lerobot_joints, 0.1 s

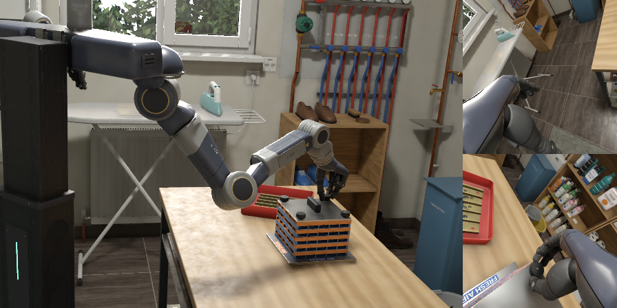R joints 58 44 -38 74 30 -72 -5, 557 -475 140, 0 0 -100, 97 -23 0, 23, tips 14 27 124, 23 65 125, 5 65 124, -10 43 56, -22 42 51. L joints -94 -66 144 125 79 -113 18, 336 358 363, 0 0 -100, -100 0 0, 96, tips 15 12 123, 21 -106 124, 4 -106 125, -13 -107 122, -28 -104 102. Torso joints 657. Base. Camera -1060 -1127 746, 82 50 -28, 54 -84 6
{"right_j1.pos": 57.5, "right_j2.pos": 44.3, "right_j3.pos": -38.3, "right_j4.pos": 74.1, "right_j5.pos": 30.5, "right_j6.pos": -72.4, "right_j7.pos": -5.1, "right_grip.pos": 24, "right_thumb_x.pos": 13.7, "right_thumb_y.pos": 27.1, "right_thumb_z.pos": 123.8, "right_index_x.pos": 22.9, "right_index_y.pos": 65.1, "right_index_z.pos": 124.6, "right_middle_x.pos": 5.2, "right_middle_y.pos": 65.3, "right_middle_z.pos": 124.3, "right_ring_x.pos": -9.8, "right_ring_y.pos": 43.4, "right_ring_z.pos": 55.7, "right_little_x.pos": -22.0, "right_little_y.pos": 41.6, "right_little_z.pos": 50.6, "left_j1.pos": -94.4, "left_j2.pos": -66.2, "left_j3.pos": 143.8, "left_j4.pos": 124.7, "left_j5.pos": 79.2, "left_j6.pos": -112.9, "left_j7.pos": 18.5, "left_grip.pos": 100, "left_thumb_x.pos": 15.0, "left_thumb_y.pos": 12.0, "left_thumb_z.pos": 123.1, "left_index_x.pos": 21.1, "left_index_y.pos": -105.7, "left_index_z.pos": 124.2, "left_middle_x.pos": 4.0, "left_middle_y.pos": -106.2, "left_middle_z.pos": 125.3, "left_ring_x.pos": -12.5, "left_ring_y.pos": -106.9, "left_ring_z.pos": 121.5, "left_little_x.pos": -28.1, "left_little_y.pos": -104.4, "left_little_z.pos": 102.2, "t1.pos": 657.4, "forward.pos": 0.0, "left.pos": 0.0, "turn_left.pos": 0.0}

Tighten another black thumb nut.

{"right_j1.pos": 58.0, "right_j2.pos": 44.8, "right_j3.pos": -38.0, "right_j4.pos": 73.1, "right_j5.pos": 33.4, "right_j6.pos": -72.3, "right_j7.pos": -9.5, "right_grip.pos": 23, "right_thumb_x.pos": 13.8, "right_thumb_y.pos": 28.0, "right_thumb_z.pos": 124.0, "right_index_x.pos": 22.9, "right_index_y.pos": 64.9, "right_index_z.pos": 124.5, "right_middle_x.pos": 5.2, "right_middle_y.pos": 65.2, "right_middle_z.pos": 124.3, "right_ring_x.pos": -9.9, "right_ring_y.pos": 43.6, "right_ring_z.pos": 55.6, "right_little_x.pos": -21.7, "right_little_y.pos": 41.6, "right_little_z.pos": 50.5, "left_j1.pos": -94.4, "left_j2.pos": -66.2, "left_j3.pos": 143.8, "left_j4.pos": 124.7, "left_j5.pos": 79.1, "left_j6.pos": -112.8, "left_j7.pos": 18.5, "left_grip.pos": 100, "left_thumb_x.pos": 15.0, "left_thumb_y.pos": 12.0, "left_thumb_z.pos": 123.1, "left_index_x.pos": 21.1, "left_index_y.pos": -105.7, "left_index_z.pos": 124.2, "left_middle_x.pos": 4.0, "left_middle_y.pos": -106.2, "left_middle_z.pos": 125.3, "left_ring_x.pos": -12.5, "left_ring_y.pos": -106.9, "left_ring_z.pos": 121.5, "left_little_x.pos": -28.1, "left_little_y.pos": -104.4, "left_little_z.pos": 102.2, "t1.pos": 657.3, "forward.pos": 0.2, "left.pos": 0.0, "turn_left.pos": 0.0}
